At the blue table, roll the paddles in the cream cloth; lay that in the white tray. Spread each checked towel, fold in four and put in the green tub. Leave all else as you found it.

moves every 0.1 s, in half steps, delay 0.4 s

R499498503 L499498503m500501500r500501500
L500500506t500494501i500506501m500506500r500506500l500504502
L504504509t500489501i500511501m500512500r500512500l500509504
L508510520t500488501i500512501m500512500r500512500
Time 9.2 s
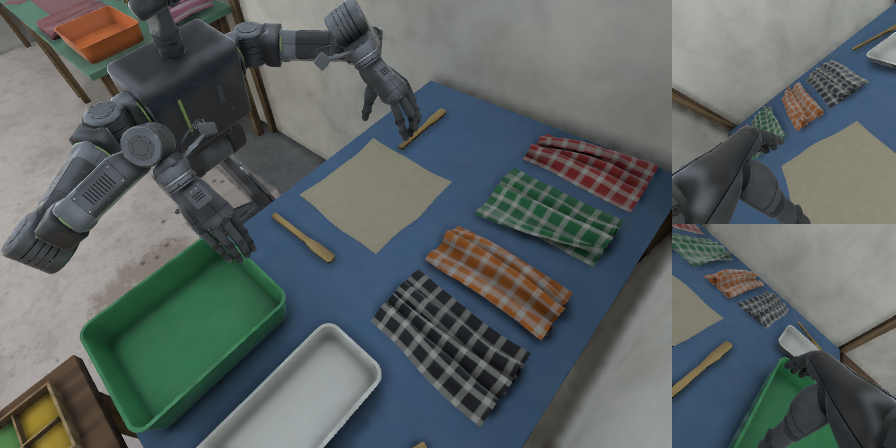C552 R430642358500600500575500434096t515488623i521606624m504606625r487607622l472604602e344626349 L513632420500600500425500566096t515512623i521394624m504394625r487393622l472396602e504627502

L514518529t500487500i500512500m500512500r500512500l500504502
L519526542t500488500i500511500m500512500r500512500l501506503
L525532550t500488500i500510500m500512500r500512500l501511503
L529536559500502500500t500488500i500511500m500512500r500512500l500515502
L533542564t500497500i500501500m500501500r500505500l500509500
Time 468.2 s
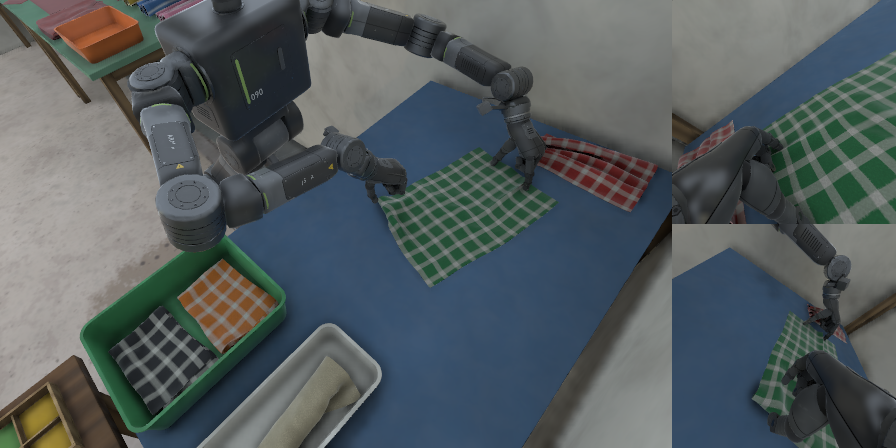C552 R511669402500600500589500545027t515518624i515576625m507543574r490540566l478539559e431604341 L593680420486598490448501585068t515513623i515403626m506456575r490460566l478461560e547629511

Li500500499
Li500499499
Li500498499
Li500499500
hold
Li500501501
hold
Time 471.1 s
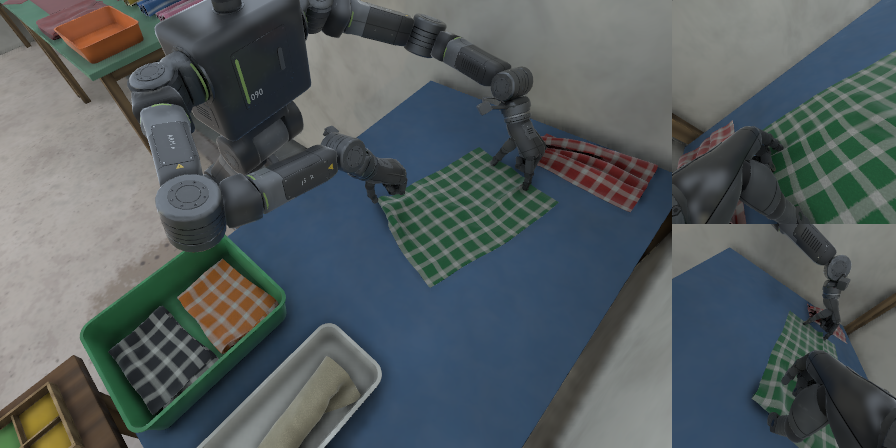C552 R511669402500600500589500545027t515518624i515576625m507543574r490540566l478539559e431604341 L593680420486598490448501585068t515513623i515404626m506456575r490460566l478461560e547629511

R499524498
R500536500 Li500498499
R500538500 Li500499500
R500534500e504516505
R497526499 Li500501500
R497514499 Li500502500
R497510499
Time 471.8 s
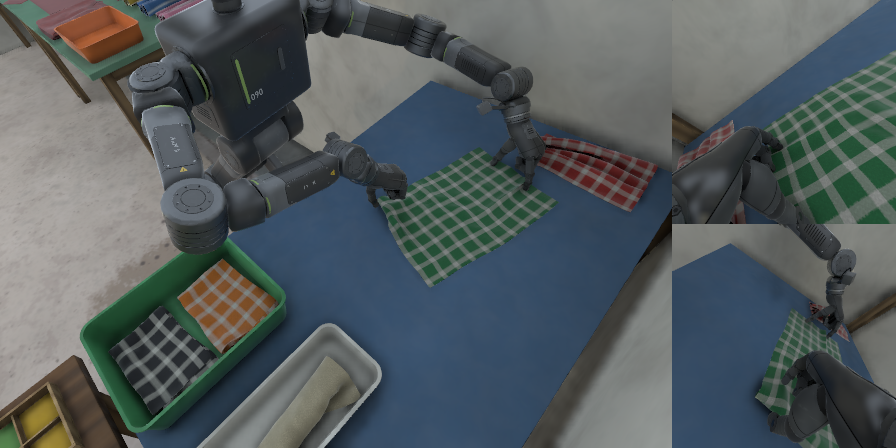C552 R512675402500600500589500545027t515518624i515576625m507543574r490540566l478539559e431608341 L593680420486598490448501585068t515513623i516402625m506456575r490460566l478461560e547629511

Li500502501
Li500503501
R498498501
Li500503501
hold
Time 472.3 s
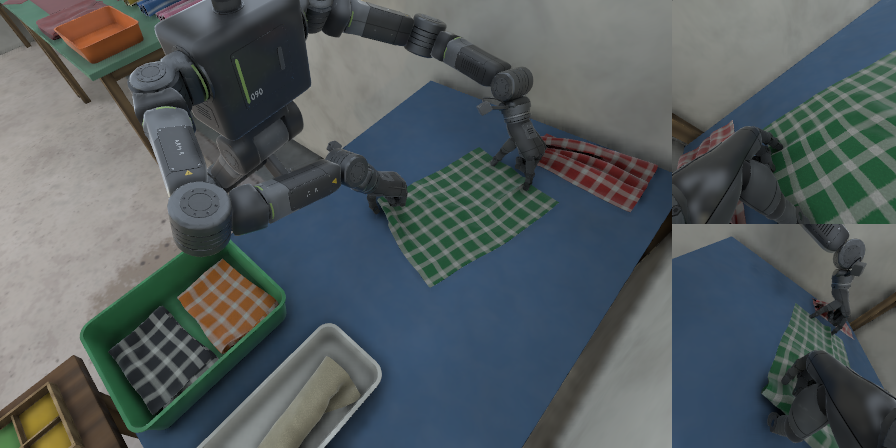C552 R512679401500600500589500545027t515518624i515576625m507543574r490540566l478539559e432610342 L593680420486598490448501585068t515513623i516403625m506456575r490460566l478461560e547629511

hold
Rt500503500i500498500
Rt500505500i500496500 Li499501500
hold
Rt500504500i500496500 Li499500500
Rt500504500i500496500 Li500499500
hold
Rt500504500i500497500 Li500499499
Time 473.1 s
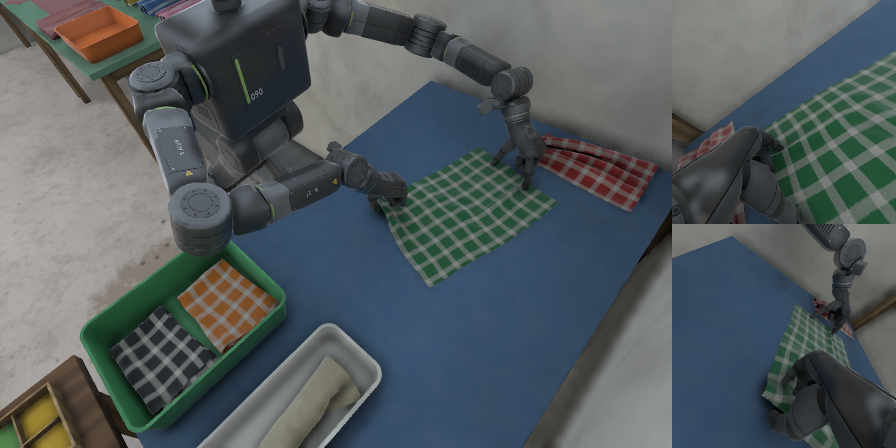C552 R512679402500600500589500545021t515521624i515573625m507543574r490540566l478539559e432610342 L593680419486598490448501585067t515513623i515404626m506456575r490460566l478461560e547629511

Rt500504500i500497500 Li500498499
Rt500504500i500497500
Rt500504500i500496500 Li500498500
Rt500504500 Li500499500
Rt500504500i500496500
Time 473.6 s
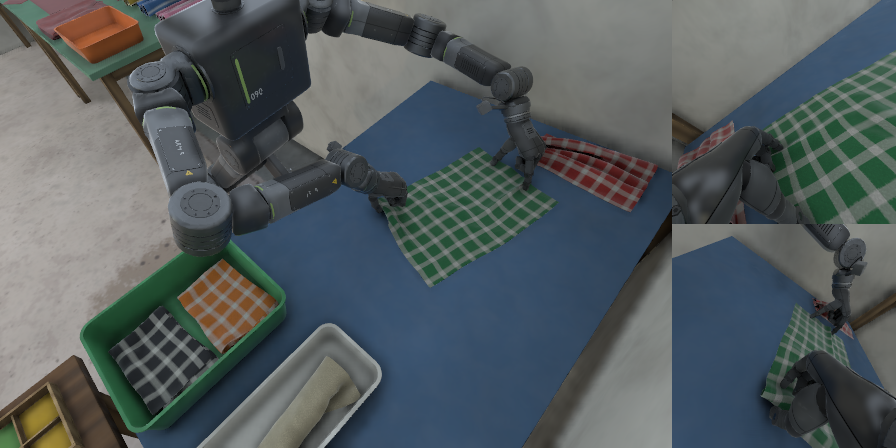C552 R512679402500600500589500545014t515527624i516568625m507543574r490540566l478539559e432610342 L593680420486598490448501585068t515513623i515403626m506456575r490460566l478461560e547629511

Rt500504500i500496500 Li500501500
Rt500504500i500496500
Rt500504500i500496500
Rt499504500i500495500
Rt499505500i500495500 Li500501500
